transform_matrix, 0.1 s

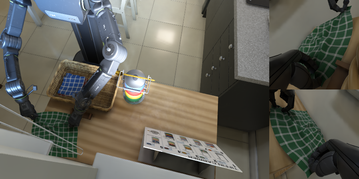R 651 -38 32, 4 3 -100, 84 53 5, 0, tips 14 38 102, 19 46 104, 5 46 104, -8 36 47, -18 35 43. L 634 194 12, 3 -2 -100, -90 43 -4, 17, tips 13 -26 103, 19 -55 105, 5 -56 104, -8 -34 52, -18 -33 47. Base. Camera 837 546 1069, -42 -5 -91, -22 97 4
right matrix: -0.534 0.844 0.041 0.651 0.845 0.534 0.026 -0.038 0.000 0.049 -0.999 0.032; gripper: 0.000; thumb: 0.014 0.038 0.102; index: 0.019 0.046 0.104; middle: 0.005 0.046 0.104; ring: -0.008 0.036 0.047; little: -0.018 0.035 0.043
left matrix: -0.428 -0.903 0.035 0.634 -0.904 0.428 -0.016 0.194 -0.001 -0.038 -0.999 0.012; gripper: 0.017; thumb: 0.013 -0.026 0.103; index: 0.019 -0.055 0.105; middle: 0.005 -0.056 0.104; ring: -0.008 -0.034 0.052; little: -0.018 -0.033 0.047
base: 0.000 0.000 0.000

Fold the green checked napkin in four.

right thumb: 0.014 0.040 0.101; index: 0.019 0.044 0.104; middle: 0.004 0.045 0.103; ring: -0.008 0.035 0.048
left matrix: -0.428 -0.903 0.035 0.632 -0.904 0.428 -0.016 0.195 -0.001 -0.039 -0.999 0.011; gripper: 0.012; thumb: 0.013 -0.029 0.103; index: 0.019 -0.052 0.105; middle: 0.005 -0.054 0.104; ring: -0.008 -0.034 0.050; little: -0.017 -0.033 0.045
